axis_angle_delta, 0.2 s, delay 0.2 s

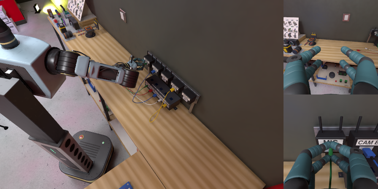R 531 -435 1035, 75 -62 -22, -64 -77 0, 0, tips 19 -5 128, 19 5 128, -19 7 129, -19 -8 129. L 391 366 1169, 83 -52 -20, -53 -85 0, 44, tips 19 30 131, 19 -30 131, -19 -30 131, -19 30 131. Base. Camera -380 -666 1852, 60 16 -79, 25 -97 0

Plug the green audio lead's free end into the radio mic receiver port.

right position: -0.1 -0.1 -0.1; rotation: -0.69 -0.68 -0.27 1.1; gripper: 4.1; thumb: 0.0 -2.5 0.3; index: 0.0 2.5 0.4; middle: 0.0 2.5 0.2; ring: 0.0 -2.4 0.2
left position: 0.6 -0.4 -0.1; rotation: 0.57 0.82 0.01 0.3; thumb: 0.0 0.0 0.0; index: 0.0 0.0 0.0; middle: 0.0 0.0 0.0; ring: 0.0 0.0 0.0
base: 0.0 0.0 0.0
